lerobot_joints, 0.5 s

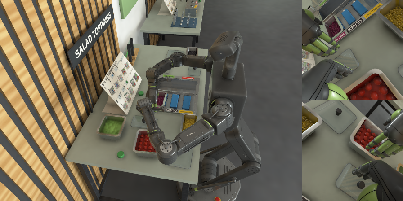R joints 75 26 -72 100 85 -86 -21, 427 -40 981, 1 -32 -95, -3 95 -32, 96, tips 15 -10 124, 21 101 126, 4 104 126, -12 105 121, -28 102 104. L joints 79 47 -77 109 92 -80 -27, 419 155 981, -1 32 -95, -5 95 32, 96, tips 15 11 123, 21 -102 125, 4 -104 126, -12 -105 121, -28 -103 103. Torso joints 450. Base. Camera 174 1002 2019, 19 -70 -68, -98 -22 -5
{"right_j1.pos": 75.3, "right_j2.pos": 25.8, "right_j3.pos": -72.3, "right_j4.pos": 99.6, "right_j5.pos": 85.1, "right_j6.pos": -85.7, "right_j7.pos": -21.1, "right_grip.pos": 100, "right_thumb_x.pos": 14.7, "right_thumb_y.pos": -10.1, "right_thumb_z.pos": 123.6, "right_index_x.pos": 20.6, "right_index_y.pos": 100.9, "right_index_z.pos": 125.7, "right_middle_x.pos": 4.3, "right_middle_y.pos": 104.2, "right_middle_z.pos": 125.5, "right_ring_x.pos": -12.3, "right_ring_y.pos": 104.7, "right_ring_z.pos": 121.3, "right_little_x.pos": -28.0, "right_little_y.pos": 101.8, "right_little_z.pos": 103.7, "left_j1.pos": 79.0, "left_j2.pos": 46.7, "left_j3.pos": -77.2, "left_j4.pos": 108.8, "left_j5.pos": 91.9, "left_j6.pos": -79.9, "left_j7.pos": -26.7, "left_grip.pos": 100, "left_thumb_x.pos": 14.8, "left_thumb_y.pos": 10.7, "left_thumb_z.pos": 123.5, "left_index_x.pos": 20.8, "left_index_y.pos": -101.8, "left_index_z.pos": 125.5, "left_middle_x.pos": 3.8, "left_middle_y.pos": -104.2, "left_middle_z.pos": 125.6, "left_ring_x.pos": -12.3, "left_ring_y.pos": -104.7, "left_ring_z.pos": 121.1, "left_little_x.pos": -28.5, "left_little_y.pos": -103.4, "left_little_z.pos": 102.8, "t1.pos": 449.6, "forward.pos": 0.0, "left.pos": 0.0, "turn_left.pos": 0.0}

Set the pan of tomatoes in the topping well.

{"right_j1.pos": 79.5, "right_j2.pos": 6.7, "right_j3.pos": -75.8, "right_j4.pos": 86.0, "right_j5.pos": 83.4, "right_j6.pos": -84.3, "right_j7.pos": -16.6, "right_grip.pos": 99, "right_thumb_x.pos": 14.7, "right_thumb_y.pos": -10.3, "right_thumb_z.pos": 123.8, "right_index_x.pos": 20.7, "right_index_y.pos": 104.3, "right_index_z.pos": 124.5, "right_middle_x.pos": 4.4, "right_middle_y.pos": 103.8, "right_middle_z.pos": 125.4, "right_ring_x.pos": -12.3, "right_ring_y.pos": 104.8, "right_ring_z.pos": 121.2, "right_little_x.pos": -28.1, "right_little_y.pos": 103.1, "right_little_z.pos": 103.4, "left_j1.pos": 78.3, "left_j2.pos": 63.7, "left_j3.pos": -74.3, "left_j4.pos": 108.3, "left_j5.pos": 98.6, "left_j6.pos": -83.1, "left_j7.pos": -42.6, "left_grip.pos": 100, "left_thumb_x.pos": 14.9, "left_thumb_y.pos": 10.6, "left_thumb_z.pos": 123.1, "left_index_x.pos": 21.0, "left_index_y.pos": -103.6, "left_index_z.pos": 125.0, "left_middle_x.pos": 3.8, "left_middle_y.pos": -103.7, "left_middle_z.pos": 125.2, "left_ring_x.pos": -12.2, "left_ring_y.pos": -104.8, "left_ring_z.pos": 121.1, "left_little_x.pos": -27.9, "left_little_y.pos": -104.2, "left_little_z.pos": 102.9, "t1.pos": 448.7, "forward.pos": 0.0, "left.pos": 0.0, "turn_left.pos": 0.0}
